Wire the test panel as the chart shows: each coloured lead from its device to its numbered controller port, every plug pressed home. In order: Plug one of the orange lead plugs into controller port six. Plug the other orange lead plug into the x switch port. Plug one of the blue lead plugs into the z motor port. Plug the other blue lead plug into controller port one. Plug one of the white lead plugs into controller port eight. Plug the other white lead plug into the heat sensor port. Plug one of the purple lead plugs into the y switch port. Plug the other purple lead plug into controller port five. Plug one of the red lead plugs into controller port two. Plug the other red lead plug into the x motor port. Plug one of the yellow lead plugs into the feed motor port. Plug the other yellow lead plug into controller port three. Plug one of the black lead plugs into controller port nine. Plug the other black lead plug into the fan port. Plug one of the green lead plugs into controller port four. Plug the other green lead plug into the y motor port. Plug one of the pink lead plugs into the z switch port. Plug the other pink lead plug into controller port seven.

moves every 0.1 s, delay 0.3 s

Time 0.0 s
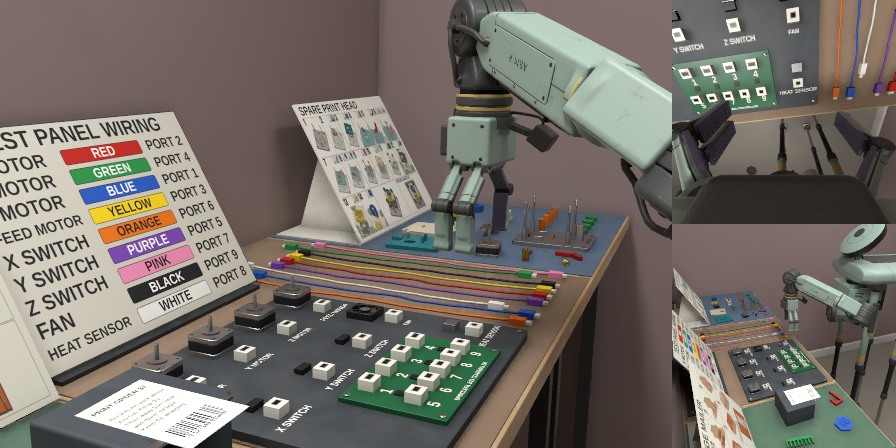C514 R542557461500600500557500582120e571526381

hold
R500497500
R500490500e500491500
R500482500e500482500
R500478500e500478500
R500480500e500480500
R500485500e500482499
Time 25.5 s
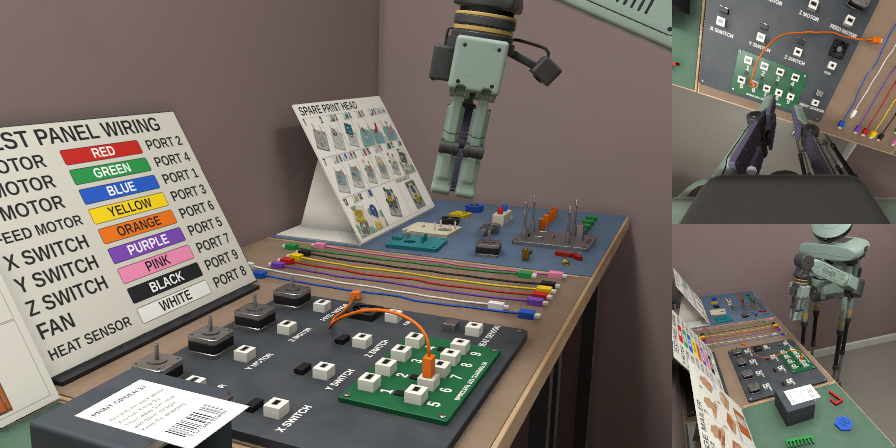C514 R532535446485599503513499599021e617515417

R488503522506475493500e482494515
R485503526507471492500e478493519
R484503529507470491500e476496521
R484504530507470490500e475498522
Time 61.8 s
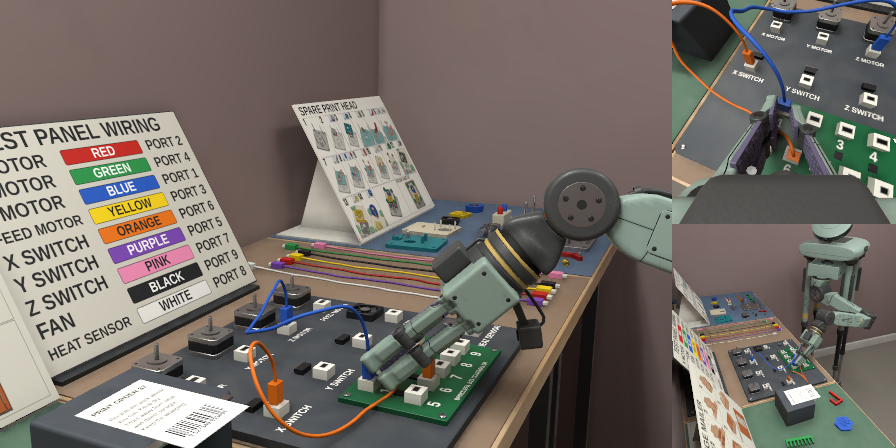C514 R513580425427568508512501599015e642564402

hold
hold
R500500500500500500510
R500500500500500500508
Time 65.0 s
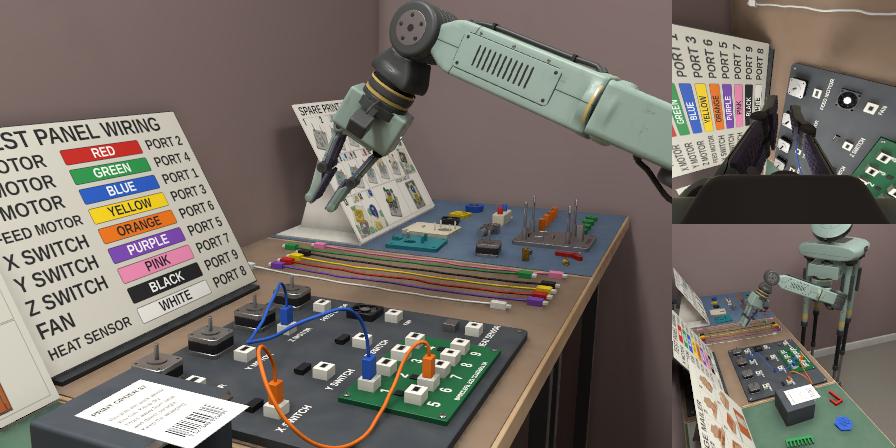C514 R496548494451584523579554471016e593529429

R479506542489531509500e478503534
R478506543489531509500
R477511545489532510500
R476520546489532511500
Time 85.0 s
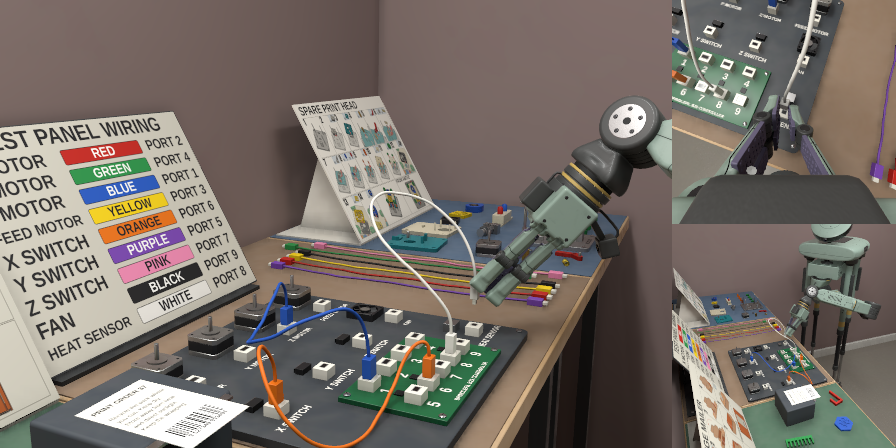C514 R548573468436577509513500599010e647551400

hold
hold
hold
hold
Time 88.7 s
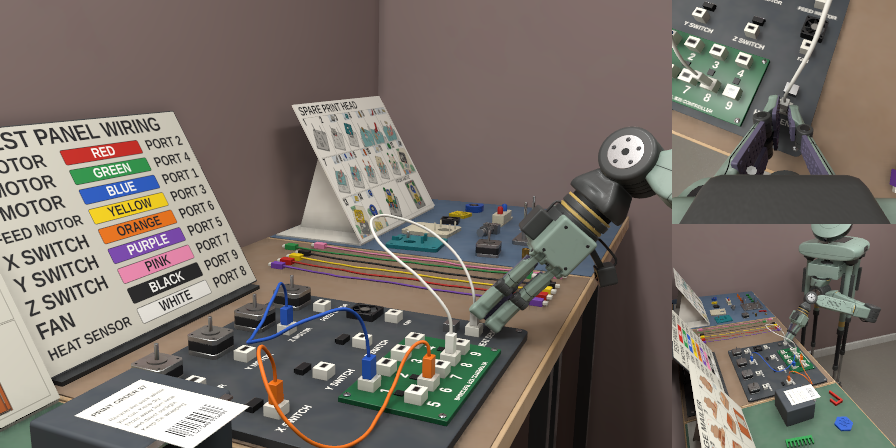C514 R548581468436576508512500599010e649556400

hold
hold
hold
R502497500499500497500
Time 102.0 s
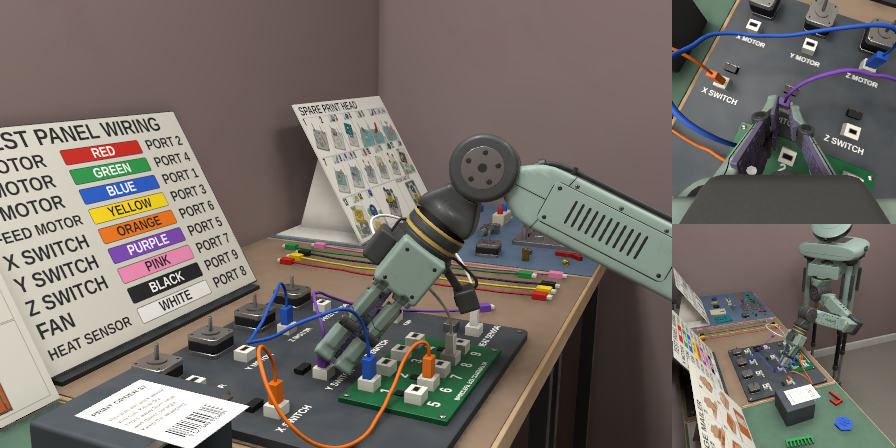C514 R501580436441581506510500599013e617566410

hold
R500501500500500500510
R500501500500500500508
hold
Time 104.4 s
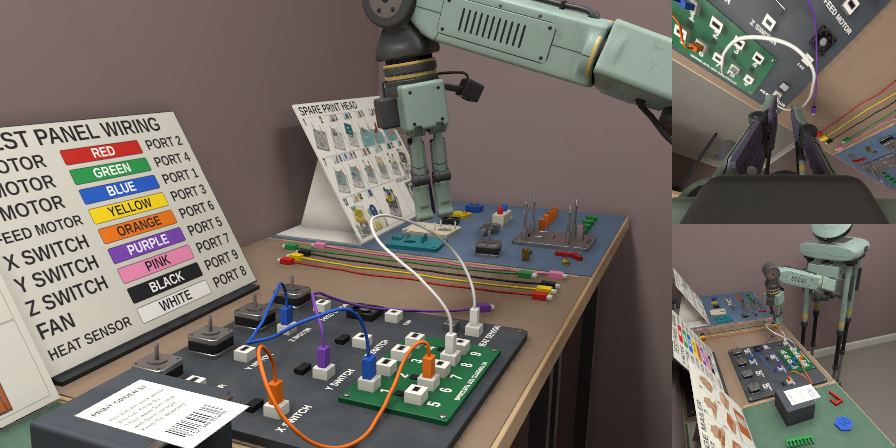C514 R530548474521598500477505597018e595513436

R514546523498495477500e478513528
R509540513499497481500e482510527
R505529506500498486500e487505524
R502519502500499491500e491501519
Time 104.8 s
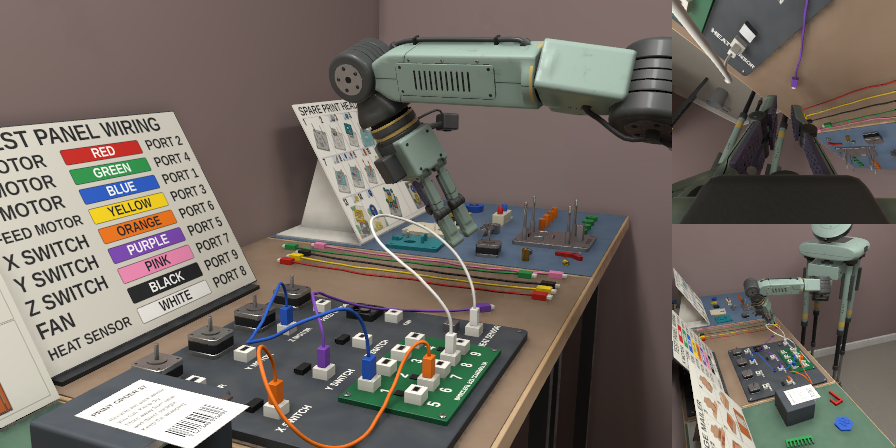C514 R540563494555583501466521592018e585513449

R501511500500500495500e495500512
R500506500500500498500e498499506
hold
hold
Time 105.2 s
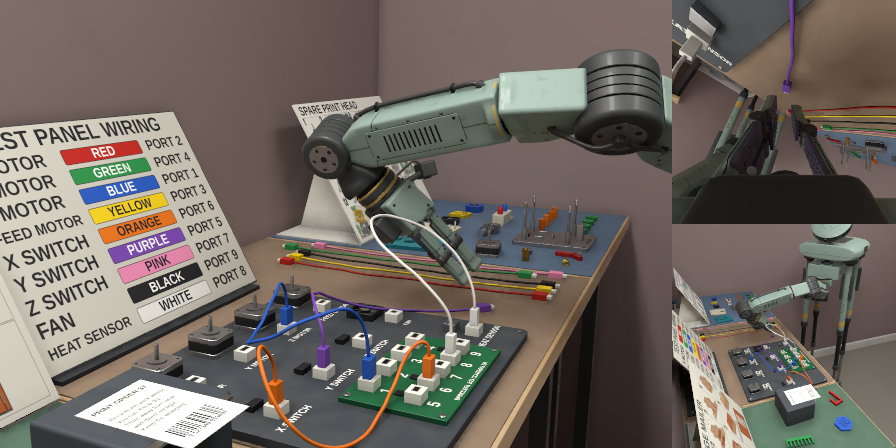C514 R543576498573568503469530590018e579516460

hold
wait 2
R503503500500501500500
R506506500e501504493
R510511499500502500500e502509487
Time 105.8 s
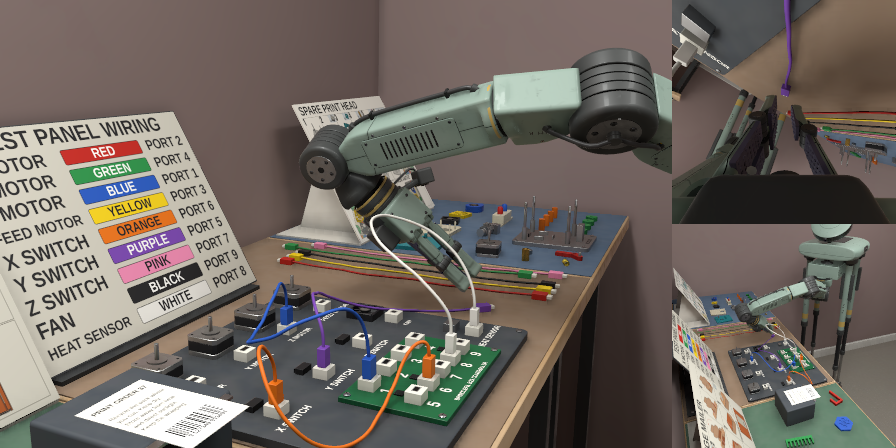C514 R543577498574567503469531590018e578516461

R512515499500502500500e502512484
R508514500e500512488
R504511500e499510493
R503508501e500506496
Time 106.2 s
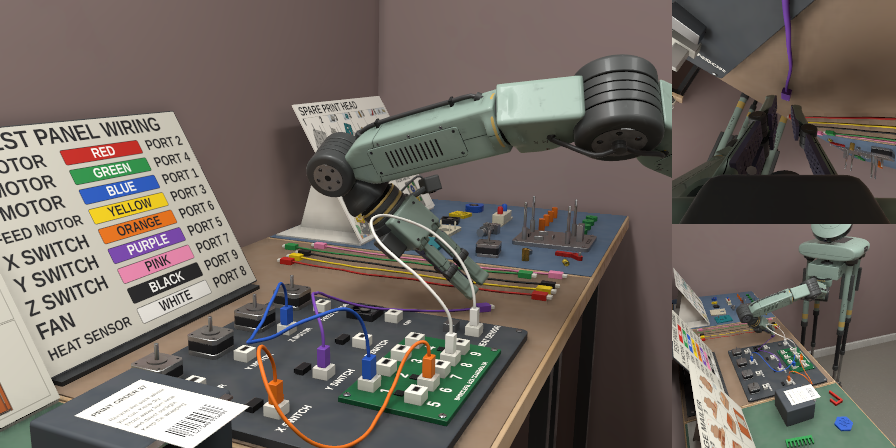C514 R546581498574567501471531591018e579518458

R504505501
R502502500
hold
R499501500500500500489
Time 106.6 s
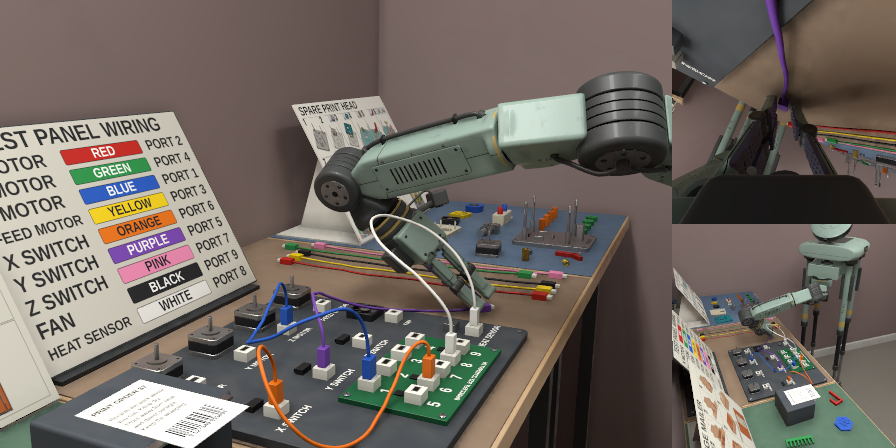C514 R548586498574567500472531591018e579522454

hold
hold
hold
hold
hold
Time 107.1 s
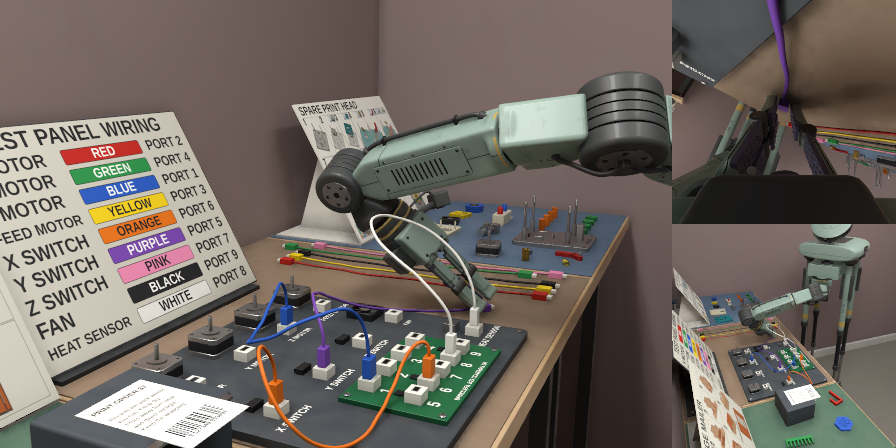C514 R549586498574567500472531591014e579522454

hold
hold
hold
hold
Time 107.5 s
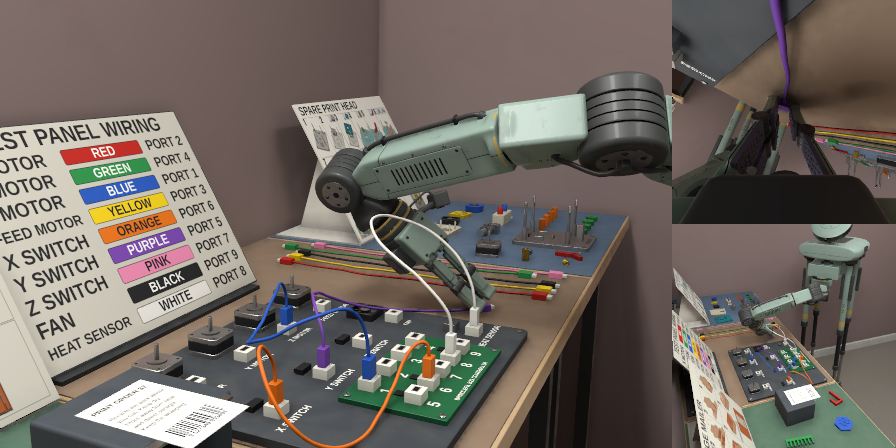C514 R549586498574567500472531591013e579522454

R500496501500500506500
R501489501500500512500e514483485
R503480500500500519500e522479474
R503473497500500525500e531477466
R501465490501500530500e539480459
R498458482502501533500e545488454
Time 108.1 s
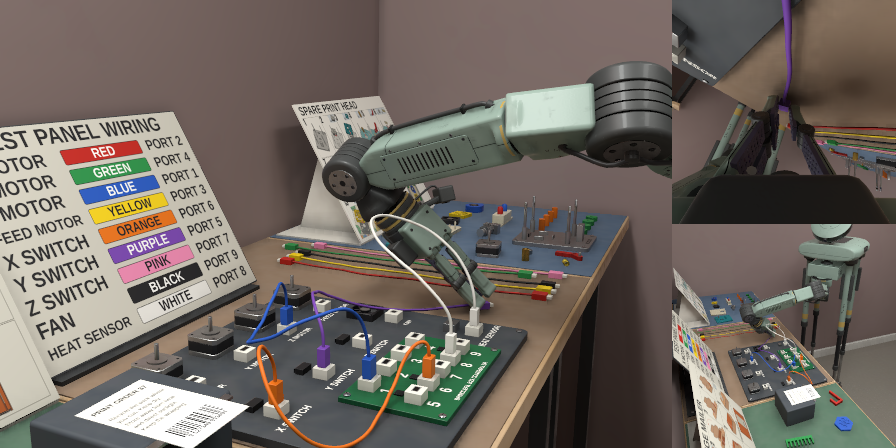C514 R549584498568573500469529591013e582518451

R495454473503503533500e545503452
R492452466503505534500e546513453
R489451459502508533500
R488454456501510530500
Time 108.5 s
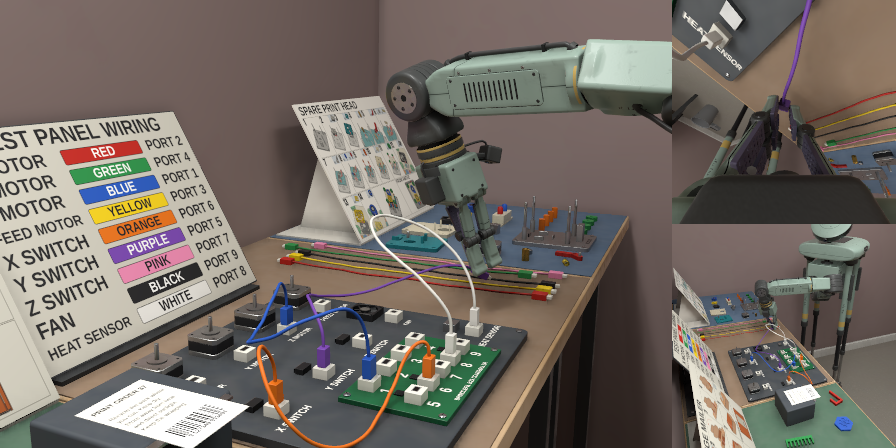C514 R549569494530595500461512591013e599510434

R485462450500512528500
R482473443499513526500e544526471
R480487440497513523500e540534474
R479496438496513522500e536541478
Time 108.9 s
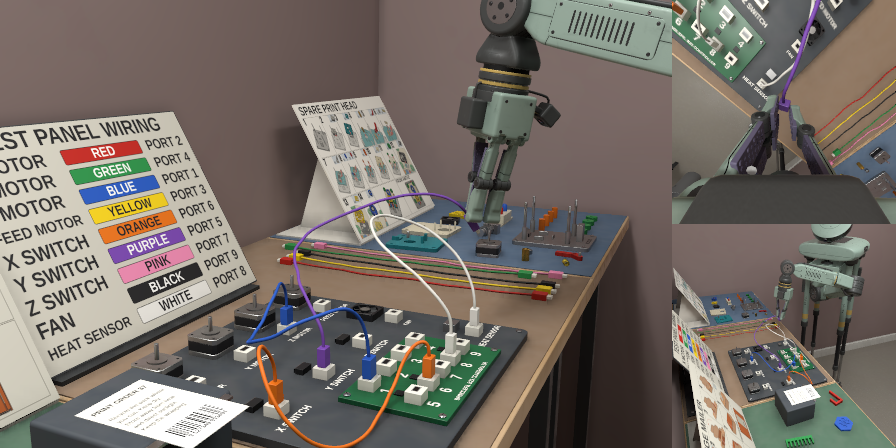C514 R545548477481598503471491595013e620514416

R478501436496512521500e532546482
R478504438495510518500e523543488
R477509439495508514500e513537493
R478517443495506509500e508531496
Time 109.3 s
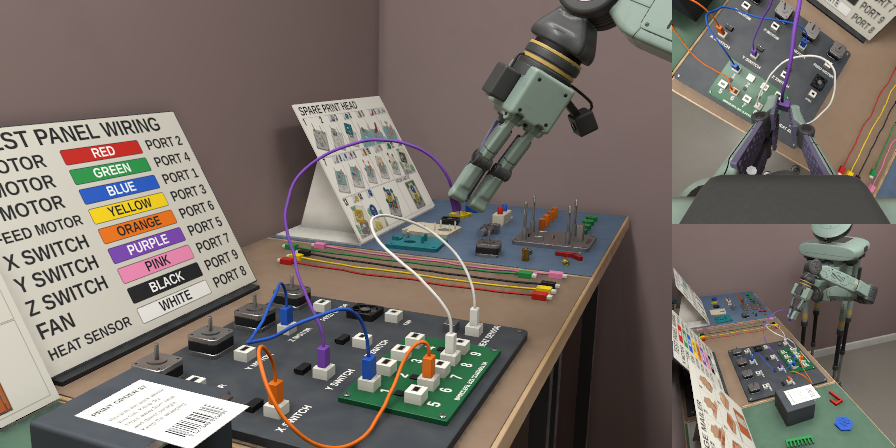C514 R536540451447584508495488599013e638528404

R483536457495505505500e505533497
R490552476496504502500e506534499
R495556490497503500500
R498548498498502500500
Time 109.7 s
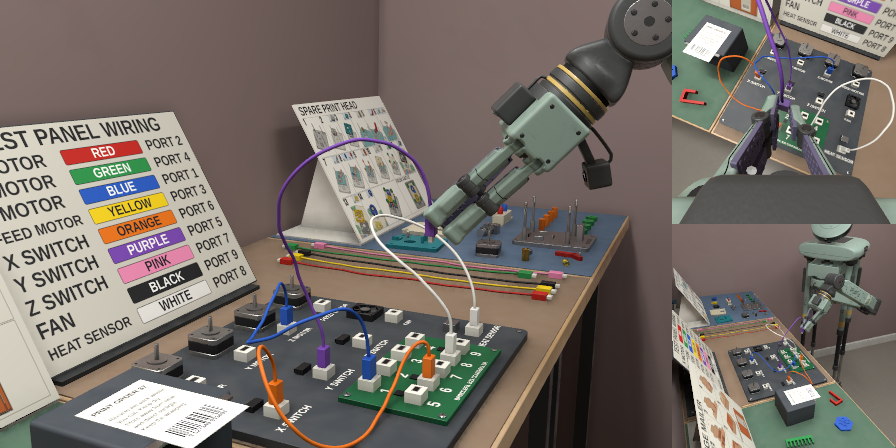C514 R527543424431572511510495599013e645545400

R500537501
R500526501
R500515501e501506501
R500509501e502501500
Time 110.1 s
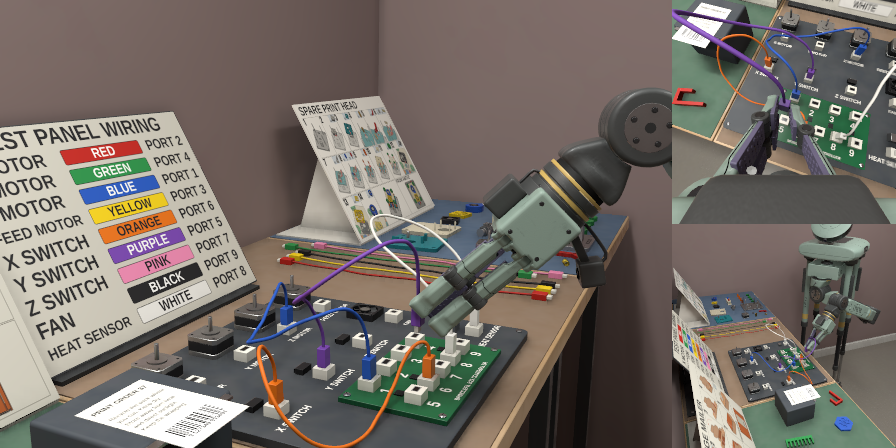C514 R524565417430571511515500599013e648559400

R500504500
hold
hold
hold
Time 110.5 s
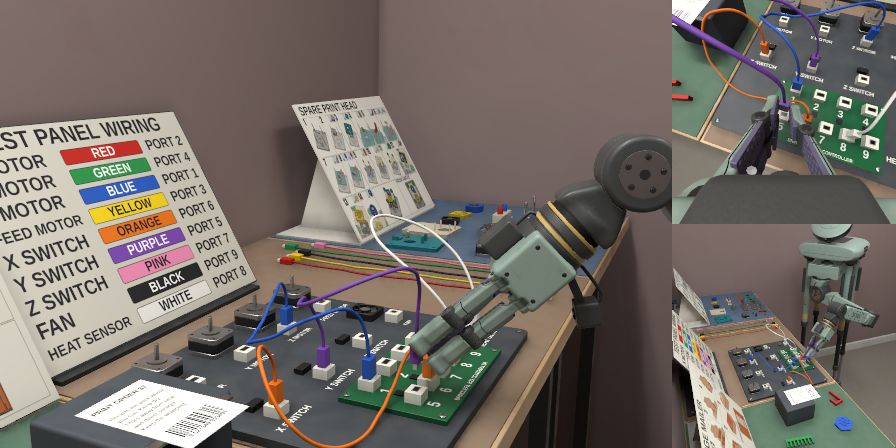C514 R524572418430571511515500599013e650564401

hold
hold
hold
hold
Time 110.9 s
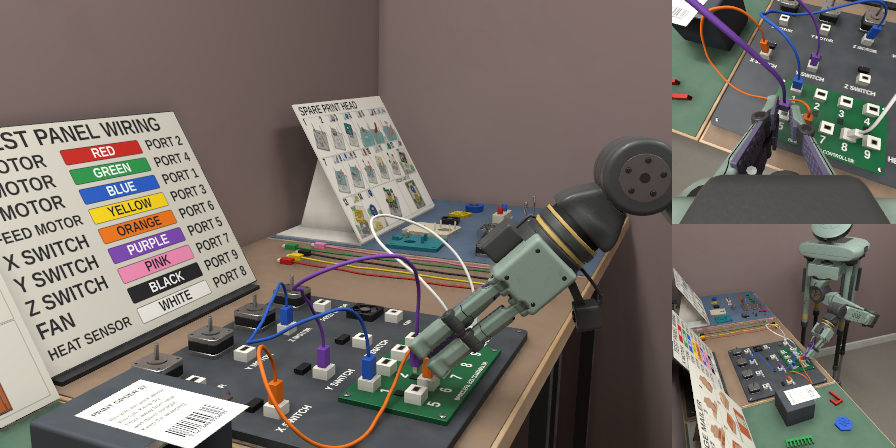C514 R524573418430571511515500599013e650564401

R500504500500500499500
R501507500
R500508500
R500507499500501500500
R500506499
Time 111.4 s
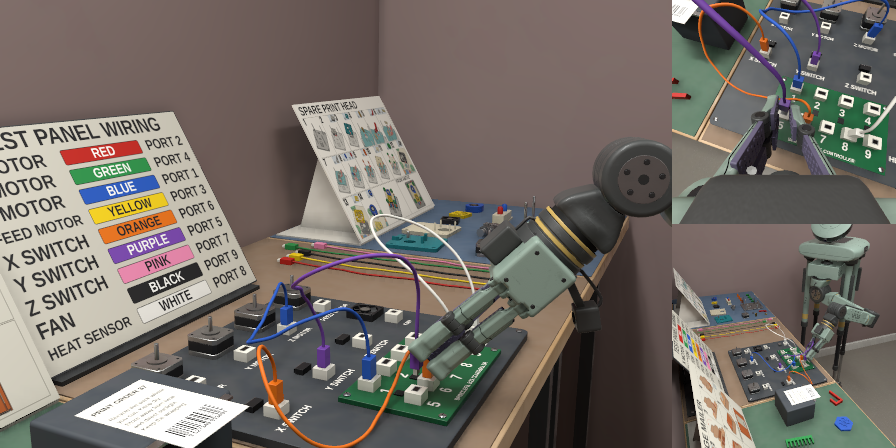C514 R524574418431572511515500599013e650564401

R500505500
R500505500
R500505500
R500507500
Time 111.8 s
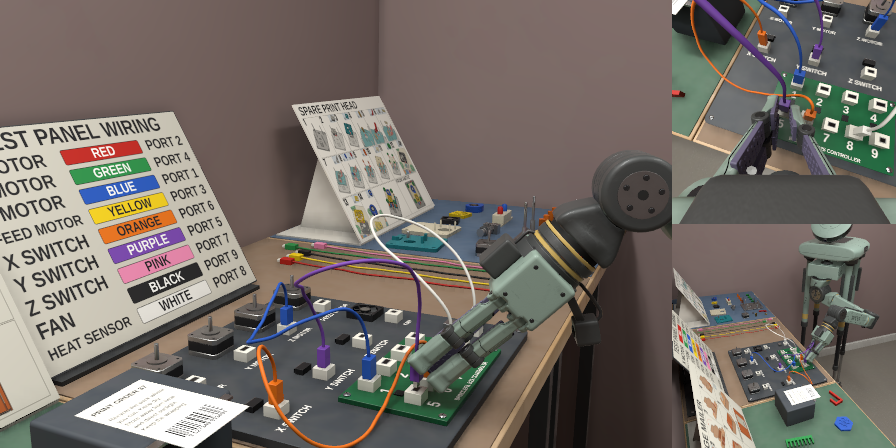C514 R524577417431572511516500599013e650566401

R499509501
R499511501
R498512501
R498511501
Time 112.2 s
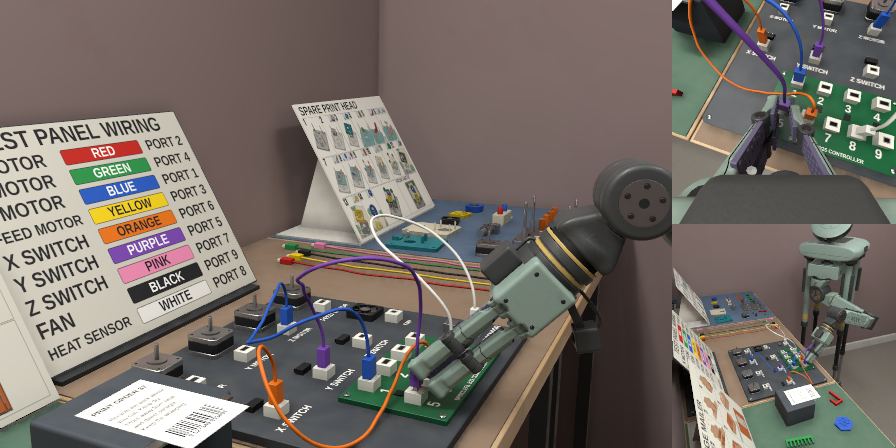C514 R524578417430571511516500599013e651568401

R498512501
hold
hold
R499508501
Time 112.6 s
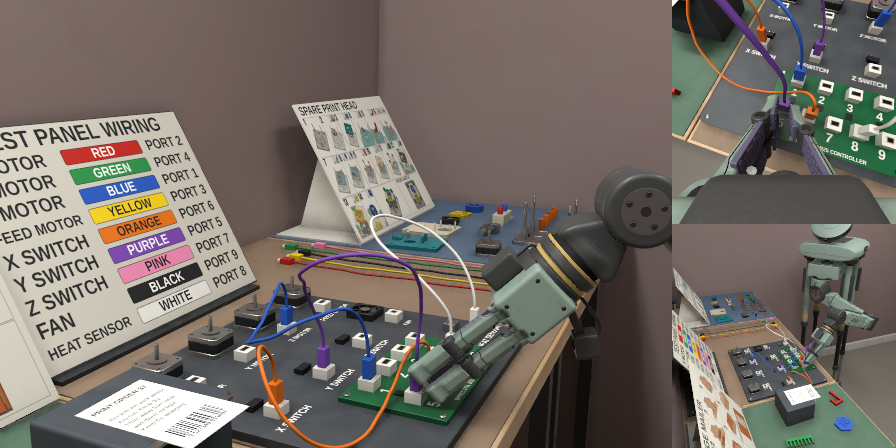C514 R524579418429570511516500599013e651569402

R499505501
R500503501
R500501500
hold
hold
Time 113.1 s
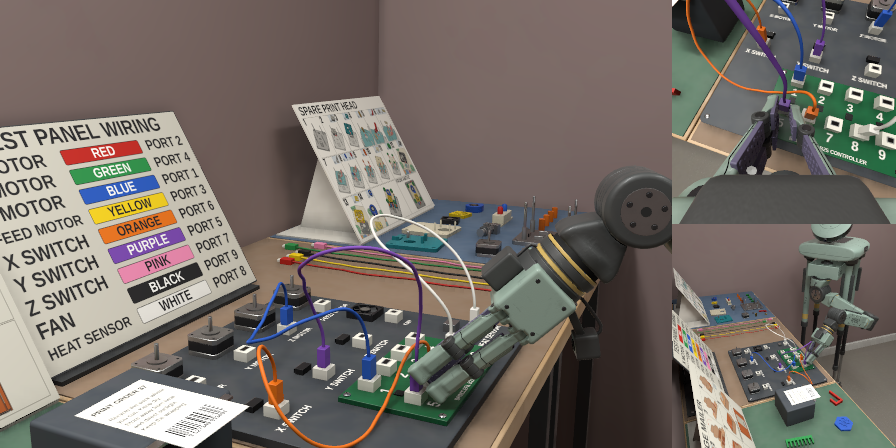C514 R524579418430570511516500599013e651569402

hold
hold
hold
hold
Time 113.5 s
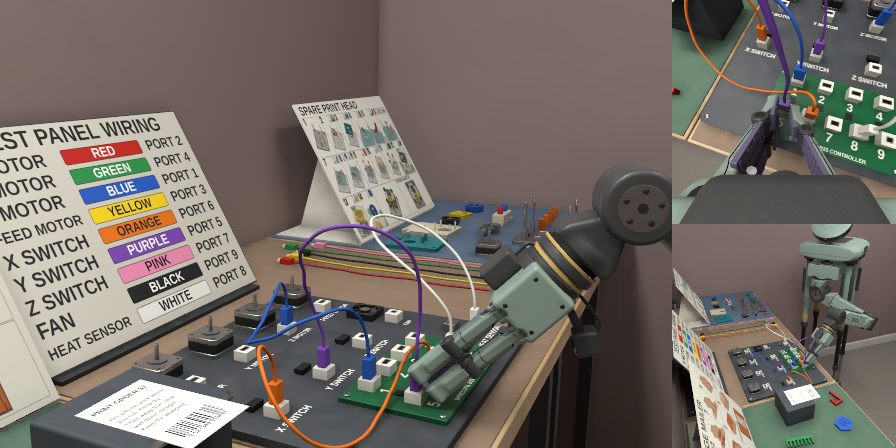C514 R524579418431571511516500599013e651569402

hold
hold
hold
hold
